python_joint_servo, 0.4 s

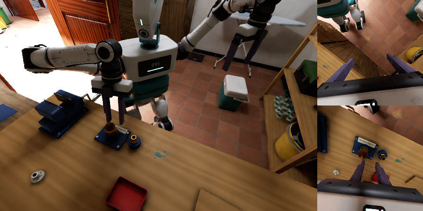R joints 147 55 -113 111 -69 103 -93, 403 -307 143, 22 -16 -96, 61 79 0, 41. L joints 157 26 -137 66 -36 109 -156, 435 262 266, 0 0 -100, 0 100 0, 128. Torso joints 212. Base. Camera 784 -338 606, -59 35 -73, 47 88 4
right.servo_j([2.569, 0.966, -1.979, 1.930, -1.196, 1.790, -1.618])
right.gripper.move(0.041)
left.servo_j([2.736, 0.451, -2.391, 1.148, -0.635, 1.901, -2.725])
left.gripper.move(0.128)
torso.move(0.212)
base.move(0.000, 0.000, 0.000)

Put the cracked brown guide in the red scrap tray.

right.servo_j([2.623, 1.016, -2.074, 2.159, -1.312, 1.808, -1.247])
